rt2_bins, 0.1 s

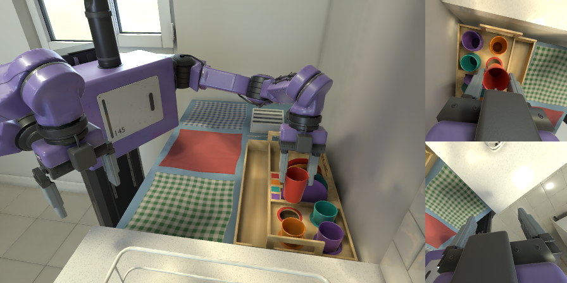R 348 -259 1067, 0 0 -100, 0 -100 0, 94. L 590 108 990, 12 -21 -97, -86 -50 1, 52. Base. Camera 764 -383 1405, -56 63 -54, 76 65 -2

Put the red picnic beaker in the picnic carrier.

0 128 128 128 128 128 128 0 129 128 119 128 128 128 124 128 128 128
